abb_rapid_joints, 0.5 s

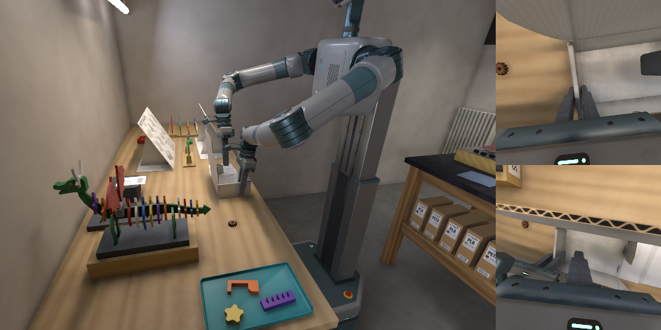R joints 72 33 -95 104 -104 64 -108, 555 -70 1010, 0 28 -96, 0 -96 -28, 0. L joints 68 18 -107 103 54 -73 95, 509 26 913, 14 0 -99, 0 -100 0, 18. Torso joints 939. Base. Camera 786 983 1478, -28 -87 -40, -96 29 4
T_ROB_R: MoveAbsJ [71.8,33.3,-95.3,104.2,-104.1,63.8,-108.0], vmax, fine, tool0;
T_ROB_R: g_MoveTo 0.0;
T_ROB_L: MoveAbsJ [67.7,18.3,-107.5,102.8,54.1,-72.7,94.9], vmax, fine, tool0;
T_ROB_L: g_MoveTo 18.0;
Set_torso [938.6];
Set_base [0.0,0.0,0.0];

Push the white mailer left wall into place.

T_ROB_R: MoveAbsJ [71.8,33.2,-95.3,104.2,-104.1,63.8,-108.1], vmax, fine, tool0;
T_ROB_L: g_MoveTo 6.4;
